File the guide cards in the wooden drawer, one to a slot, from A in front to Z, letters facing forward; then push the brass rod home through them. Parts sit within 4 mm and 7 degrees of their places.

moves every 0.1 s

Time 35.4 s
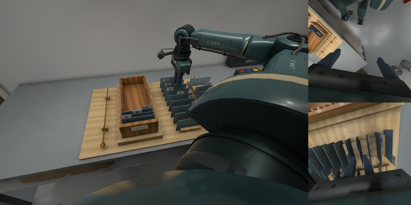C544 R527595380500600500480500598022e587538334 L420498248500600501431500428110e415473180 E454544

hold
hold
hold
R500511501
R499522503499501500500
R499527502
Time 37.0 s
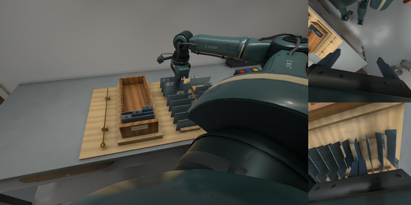C544 R527598381500600499481501598001e586538334 L420498248500600501431500428110e415473180 E454544

R499451499
R495452496
R489457490
R477470481499500501500
R466484472499500503500
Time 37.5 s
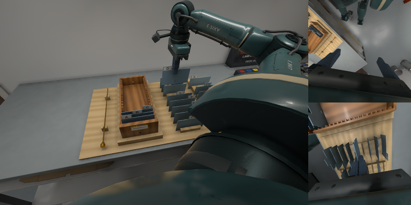C544 R520576375499600499481501598001e584538336 L420498248500600501431500428110e415473180 E454544

R461494468499500503500
R461499467499500503500e486501510 Le500500500
R460500466499500503500
R460500466500500503500
R460501467499500503500
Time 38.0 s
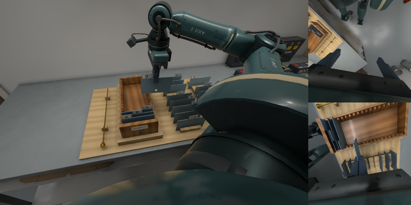C544 R498575356494600499481500598001e575539343 L420498248500600501431500428110e415473180 E454544

R461501467499500503500
R462505467499499503500
R465511470
R476517480
R488520490
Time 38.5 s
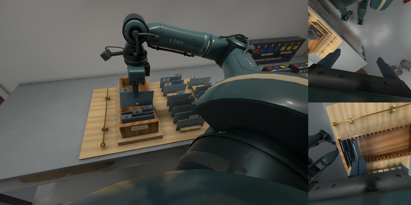C544 R482581342491600498480500598001e560543349 L420498248500600501431500428110e416473180 E454544

R497514496
hold
R500500501
hold
R500501500
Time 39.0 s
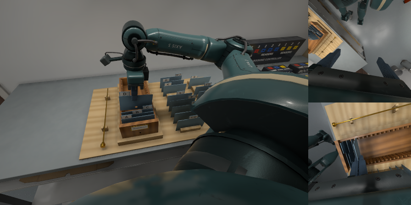C544 R481583342491600498480500598001e559544349 L420498248500600501431500428110e415473180 E454544

R502507500
R504513501
R503515501
R500515500500500499500
R498520499501500496500e492504502
